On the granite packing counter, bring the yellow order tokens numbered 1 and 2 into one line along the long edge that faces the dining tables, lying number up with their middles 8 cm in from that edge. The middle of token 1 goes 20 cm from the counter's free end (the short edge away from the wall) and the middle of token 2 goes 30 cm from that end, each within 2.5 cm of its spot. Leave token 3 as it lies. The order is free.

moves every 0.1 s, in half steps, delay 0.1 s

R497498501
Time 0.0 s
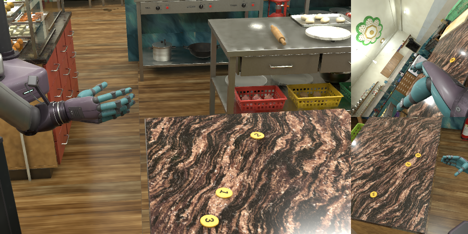C526 R459614522573483566566489425096t515488623i521606624m504606625r487607622l472604602e385566453

Rm500498500
Ri498500500m500481499r500489501l500498501
Ri496500500m500456485r500458494l502476507
Ri495500500m502445462r502437467l506446496
Rm502460457r503450448l507439468
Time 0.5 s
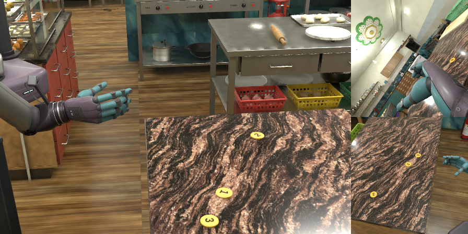C526 R459614522573483566565489425080t515488623i517606624m504560609r488561613l474576609e385566453

Ri498500500m502483470r502478457l505462455
R499500502l501489465
Rm500499494l500500486
Rt500501500i500499500m500500495r500501495l500502494
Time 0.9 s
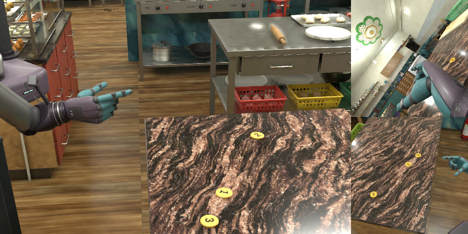C526 R459614522573483566566489425072t515488623i515605624m506543578r490540570l478538563e385566453

R509504496498504504500t500512501i500489501
R525512486496508512500t500514501i500487501
R549524475494514521500t500515501i500485501
R568536468491520531500t500513500i500488500
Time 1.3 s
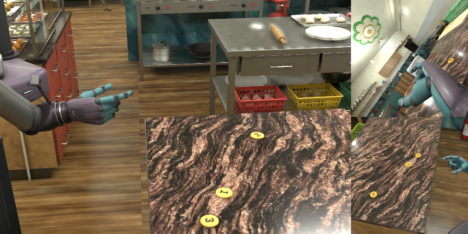C526 R463616520576488564563491423051t515502624i515591625m506544574r490541566l478539560e386565453

R583544461489524535500t500507500i500493500m500500499l501500499
R588548460489526539500t501518499i501482499m500500497r500500498l501500498
R591550459488526541500t500508500i500492500m500500499r500500499l500500499
R591550459488526541500t499499500i499502500m500500501r500500501l500500501
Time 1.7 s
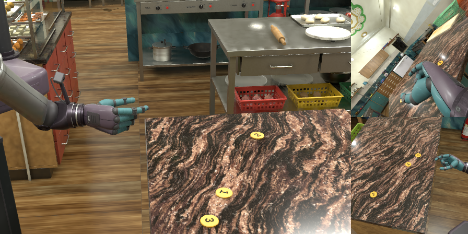C526 R478625513584508553554498416026t516518624i516574625m506544572r490540565l479539558e393560457

R590552461488526541500t499493500
R590552461488526541500
R590554461488528541500
R590554461488528541500
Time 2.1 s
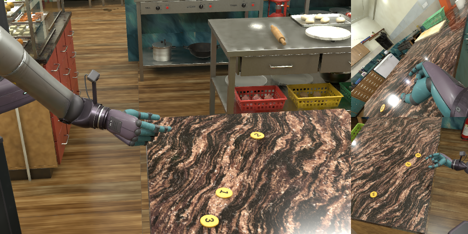C526 R493635506587530540541503409037t515511624i515582625m506544574r490540566l479539560e404555463

R589556462488528541500
R589556462488526541500
R587560461488526541500
R586560459488526541500
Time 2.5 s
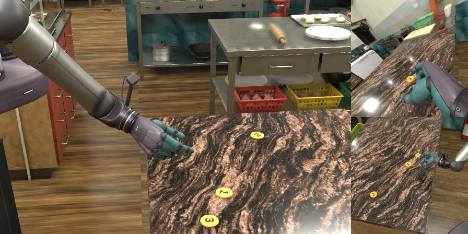C526 R508645499582552524526504404037t515511624i515582625m506544574r490540566l479539560e417553473

R584562460489526539500
R578562461488526537500
R564560467490524533500
R547552474493520528500
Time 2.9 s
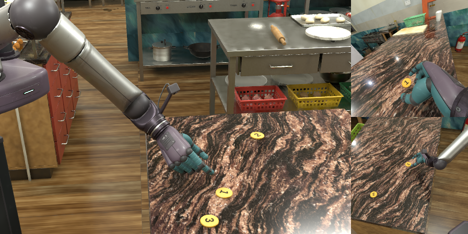C526 R521656492572569510512502401037t515511624i515582625m506544574r490540566l479539560e429557484

R527538482494514520500
R513522488
R504512493
R500506496
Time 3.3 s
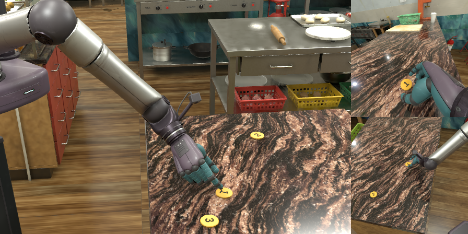C526 R525662490566575504506500400037t515511624i515582625m506544574r490540566l479539560e433560488

hold
hold
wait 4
R494496499
hold
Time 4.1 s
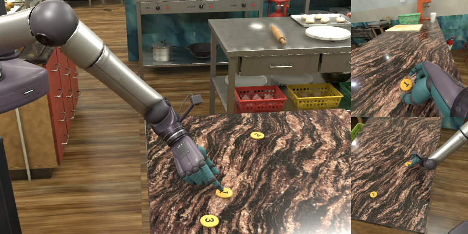C526 R525663489566575504506500400037t515511624i515582625m506544574r490540566l479539560e434561488

hold
hold
R498500499
R505510494
R513524488
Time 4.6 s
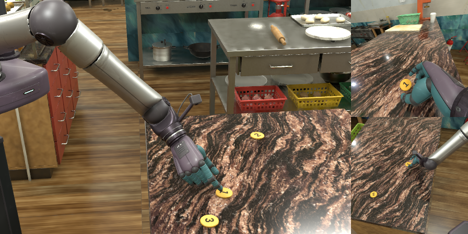C526 R524662489566575504506500400037t515511624i515582625m506544574r490540566l479539560e434561488

R514532485
R510534485
R507528486
R504524488
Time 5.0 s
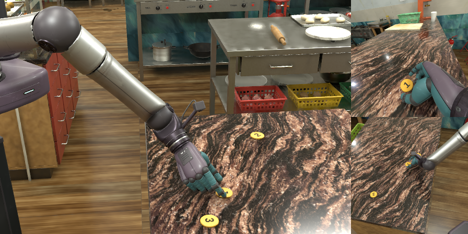C526 R527668487566575504506500400037t515511624i515582625m506544574r490540566l479539560e435566488

hold
R499508497
Ri500501500
hold
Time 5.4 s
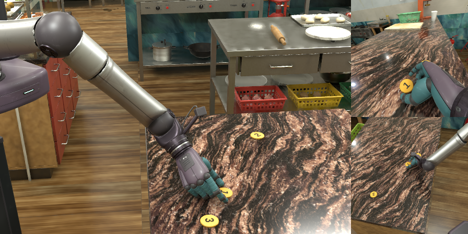C526 R528669486566575504506500400038t516510624i515582625m506544574r490540566l479539560e435568488

hold
Rt499513500i500488500
hold
Ri500488500
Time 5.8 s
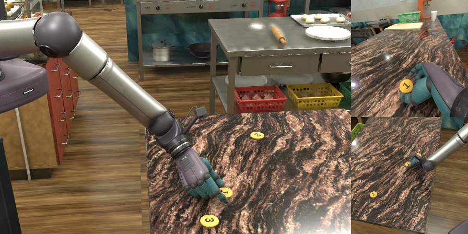C526 R528669485566575503505500400028t517518624i516576626m506544574r490540566l479539560e435568488

Rt498510500i499489500
Rt498508500i499494500
Rt499500500i500496499
Rt499503499i500491498m500500498r500500498l500500498
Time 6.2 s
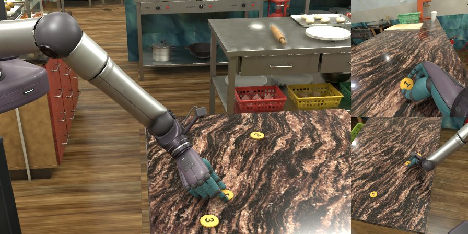C526 R528669485566575503505499400021t517523625i516574626m506544574r490540566l479539560e436568488

Rm500500497r500500497
Rt498506499i500488498m500500497r500500497l500500497
Rt499507499m500500497r500500497
R497502505
R497496505
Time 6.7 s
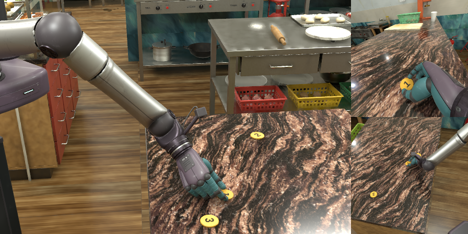C526 R528669485566575503505499400019t517523625i515572626m506544570r490540562l478540557e436568488

R497488505e494492495
R495478504t498505499i500492499r500501499l501501499e492486494
R497476501t499506498i501492498m500500499l501501498
R496480498500500500500t500507498i501492498m500500497r500501497
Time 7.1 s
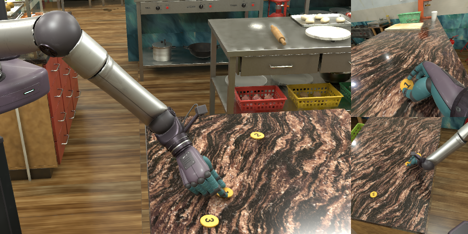C526 R528667486566575504506500400015t515525624i515566625m506544569r490541561l479540555e435566488

Rt500506499i501494499l500500498
R497494501m500500497r500501497l500500498
Rm500501498l500501498
Rm500501498r500501498
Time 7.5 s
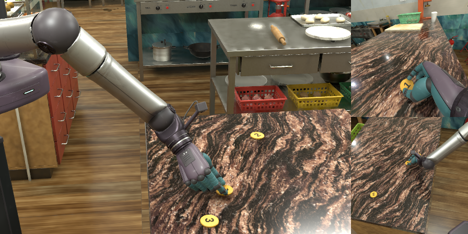C526 R528666486566575504506500400015t515525624i515566625m506544566r490542558l479541553e434565487

R495498504
R486494518500498500500
R475492539500496500500
R460488569500492500500
R445488593499490502500
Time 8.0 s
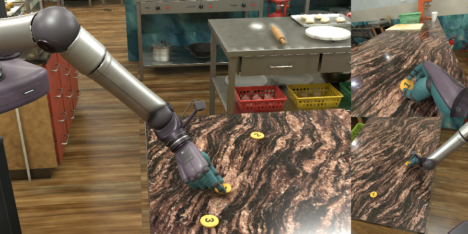C526 R526665489566575505507500400015t515526624i515566625m506545564r490542557l478541552e434563488

R437488609499490502500
R435490615499488502500
R434494617502488501500t501507498i501492498m500500499l500500499e511488526
R434496617502488501500t501509498i501491497r499501499e516496531
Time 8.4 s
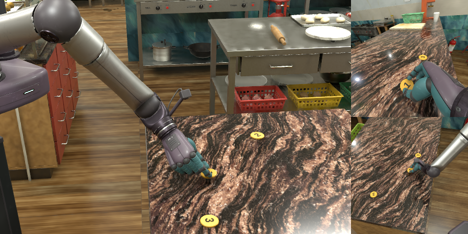C526 R516664507564576508513499401015t515526624i515566625m506545564r490542557l478541552e436559493

R433498618501488503500t501507498i501493498e518498534
R433498618499488502500t501509498i501491497e522500540
R433502618499488502500t501507498i501493498r500500499
R434504617499488502500t501506499i501495499
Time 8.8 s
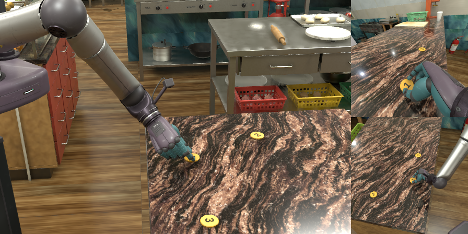C526 R506664526563577513520500402015t515525624i516566625m506545563r489543556l478542551e439559499

R439510606499490502500
R446512592500490500500
R458516568r500500501
R472518546500494500500
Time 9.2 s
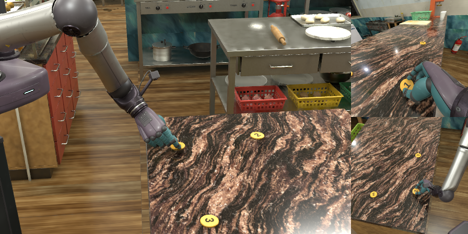C526 R496665543562577516526500403015t515526624i516566625m506545563r490543556l478542551e443561507

R482518527
R492514512
R495508504
hold
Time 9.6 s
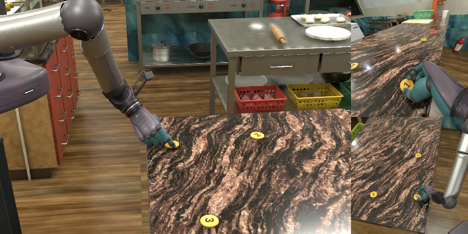C526 R494668548561577517527500404015t515526624i516566625m506545563r490543557l478542551e445564509

hold
hold
R498494499t500504499i500495499m500500501l500500501
R498490499t500499500i499501500m500499505r500500502l500500503
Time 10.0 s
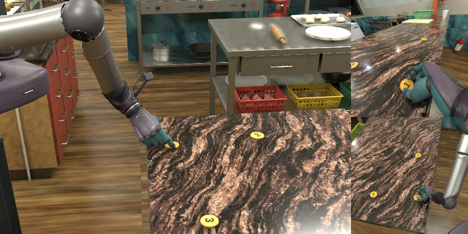C526 R494668548561577517527500404015t515526624i516567625m506545563r490543557l478542551e445564509

Rt500495500i499506500m500501507r500498506l501497505
Rt500493500i500509500m500499509r500498508l501498504
Ri500507500r500498506
Rr500499503l500500502
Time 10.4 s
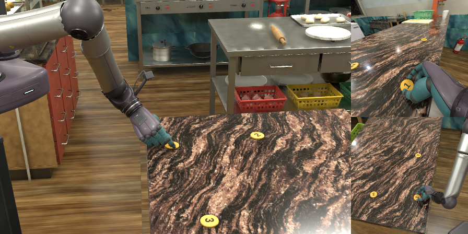C526 R494668548561577517527500404023t515520624i515573625m506544572r490541564l478539556e445563509

Rr500500502
Rr500500501l500500502
R499492502t500492500i500508500
R504484502l501500502
R521474506501498498500
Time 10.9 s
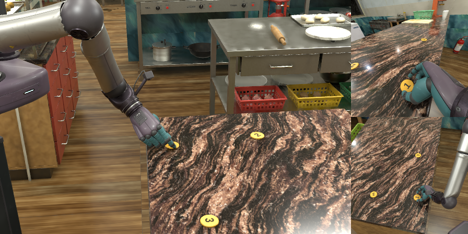C526 R494667548561577517527500404032t515515624i515579625m506543574r490540566l478539559e444563509

R546466512501494498500
R576466519501492498500
R602468525501490498500e503500508
R618476529501490498500e508510515
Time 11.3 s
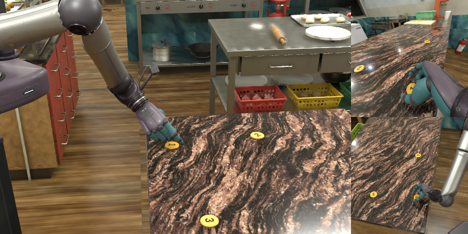C526 R503662550561577519530500405037t515511624i515583625m506543574r490540566l479539560e444560510

R624482530501488498500
R629488530502488496500
R628492532502488496500
R629498530502488496500
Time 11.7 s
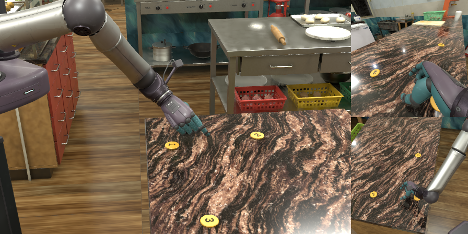C526 R523660555560576523536500407037t515511624i515583625m506543574r490540566l479539560e446564514

R629502530502488496500
R626508526502488496500
R622514524502488496500
R607520519502490496500
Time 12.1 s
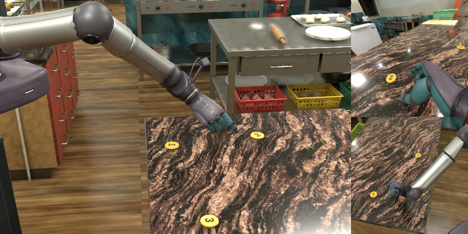C526 R545661560560575528542501409037t515511624i515583625m506543574r490540566l479539560e450573522

R584524512501492498500
R555524503499494497500
R530518499
R512512499
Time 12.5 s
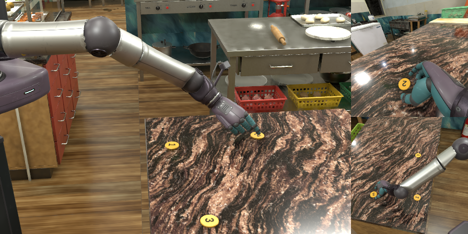C526 R558664562559575531546500411037t515511624i515583625m506543574r490540566l479539560e451582527

hold
hold
R498500499
hold
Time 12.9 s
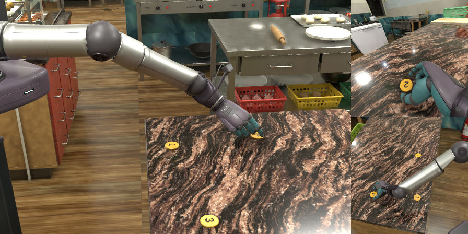C526 R560666562559574531547500412037t515511624i515583625m506543574r490540566l479539560e451583528

hold
hold
R501504498
R505512498
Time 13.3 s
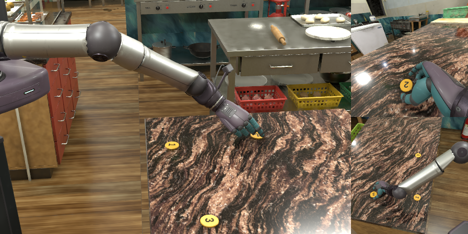C526 R560666562559574531547500411037t515511624i515583625m506543574r490540566l479539560e451584528

R508520497
R506522496
R504516497
hold
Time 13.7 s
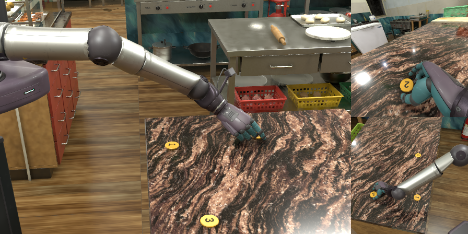C526 R561669562559574531547500411038t516510624i515583625m506543574r490540566l479539560e451587530

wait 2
Ri499500500
hold
Rt499513500i500488500
hold
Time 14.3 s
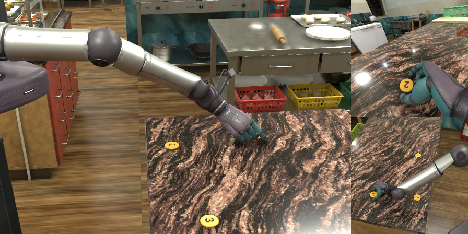C526 R562669562559574531547500412038t516510624i515582625m506543574r490540566l479539560e451588530

R498504504i500488500
Rt498510500i499489500
Rt498508500i499494500
R496504503502500501500t499500500i500495499
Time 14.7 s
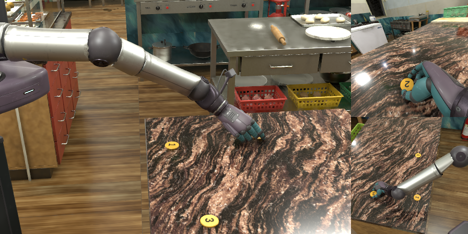C526 R562669561560574531546499411021t516522625i515573626m506543574r490540566l479539560e451588530

Rt500502499i501491498m500500498r500500498l500500498
Rr500500497
R494502504t499508499i500488498m500500497r500500497l500500497
R494494504i500490498r500500497
R495486502
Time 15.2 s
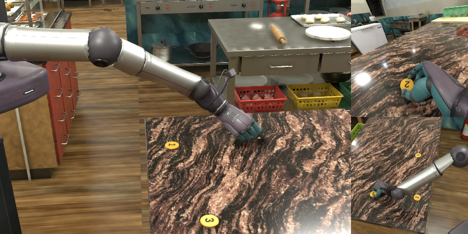C526 R562669562560574531546500411017t517524624i515569625m506543571r490540563l479539557e451587530

R496478500t499506499i501494499m500501498r500501498l500501499
R496474498t499507498i501492498l500501498
R496478500m500500497r500501498l501501498
Rt500506499i501494499m500500497r500500497l501501498
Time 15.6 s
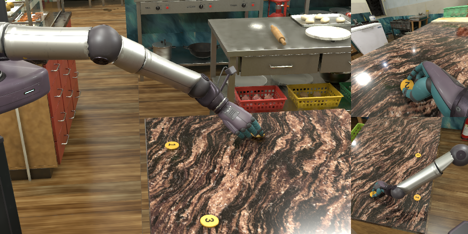C526 R562667562559574531546500411015t516525624i516566625m506544569r490541561l478540555e451585529

Rm500500497r500501497l500501498
Rt500506499m500501497l500501498
Rr500501498
R495496497
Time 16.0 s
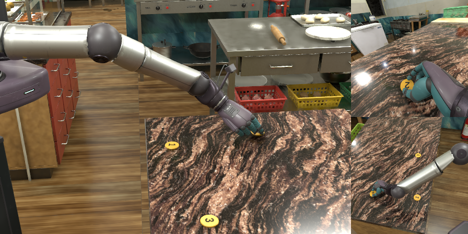C526 R562666562559574531546500411015t515526624i516566625m506545564r490542558l478542552e451585529

R477494488500504500500
R455492475500510500500
R423490458499518502500
R399488444499524502500e489446443
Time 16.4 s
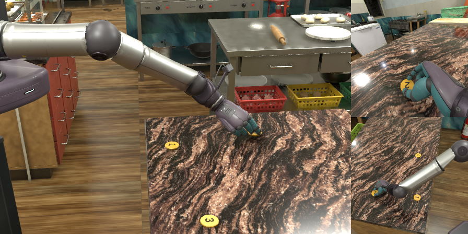C526 R556665559561574528542500409015t515526624i516566625m506545564r490542557l478542552e451580525

R381488434499528502500t500507498i500492498m500500499r499501499l500500499
R374490431499530502500t501509497i501490497
R372492430499532502500t501511497i501489497
R371494432500532504500t501513497i501487496
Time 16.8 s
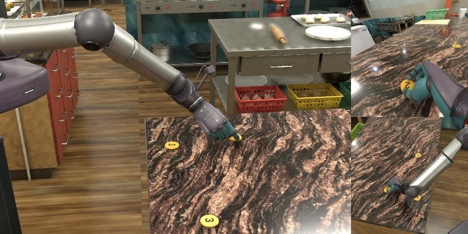C526 R537664547564575518527500404015t515525624i516565625m506545563r490543556l478542551e448570515

R370496429500532504500t502515496i502486495
R370500429500532504500t501516496i502485495
R370502429499532502500
R374506431499530502500t501516496e480484456
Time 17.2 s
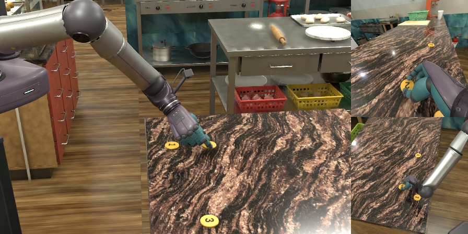C526 R519663537564576509512501401015t515525624i515565625m506545563r489543556l478542551e445565509

R384510436499528502500
R399514444498526504500
R423516458499520502500
R445518472499516502500
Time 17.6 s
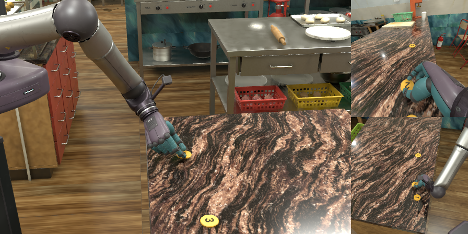C526 R500666526564577498496500400015t515525624i515565625m506545563r489543556l478542551e442563502

R468518484
R484514492t501511497i502490497m500501499
Rt500506499i501494499
hold
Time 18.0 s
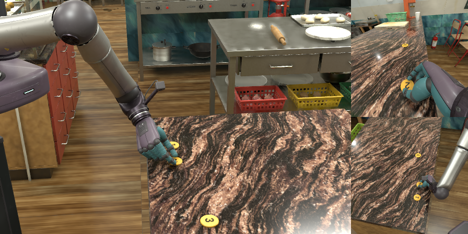C526 R496668524564577495492500400015t515525624i515565625m506545563r489543556l478542551e442564501

Rm500500501
Rt501506499
hold
hold
R497494501t500504499i500497499m500499501r500500501l500500501
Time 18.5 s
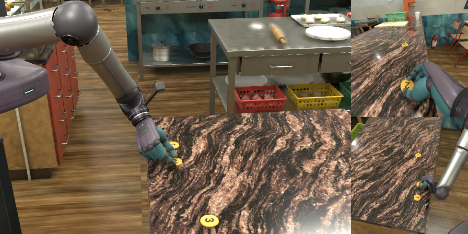C526 R496668524563577495492500400015t515525624i515565625m506545563r489543556l478542551e442565502

R497490501t500492501i500510501m500501503r500500502
R496480500t500480501i500523501m500500506r501498506l501498505
R494472499t500476500i500527500m500499509r500499505l501498504
R488450501t500483499r500499503
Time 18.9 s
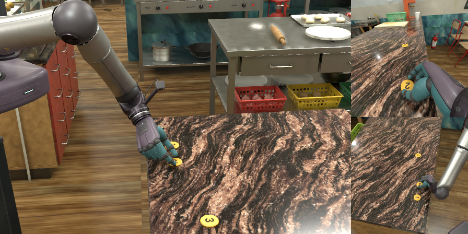C526 R496667524564577495492500400036t515513625i515581627m507545568r490541560l478540554e441563501

R479430501m500499505r500500502l500500502
R461412502r500500502
R446404504r500500502l500500502e459422484
R442414504r500500502e459430484
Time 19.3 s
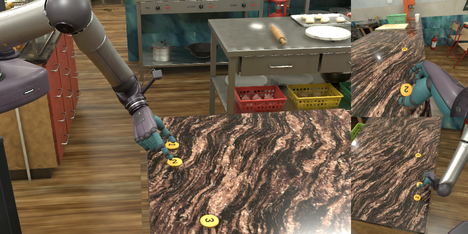C526 R493656524564577495492500400053t515500624i515593625m507544574r490541563l478540557e437552499

R449432503l500500502
R466458501
R482478500r500499501l501500501
hold
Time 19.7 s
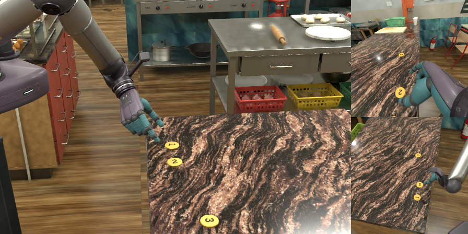C526 R485645525564577495492500400053t515500624i515593625m507544574r490541565l478540559e432545498

hold
hold
R497498501
hold
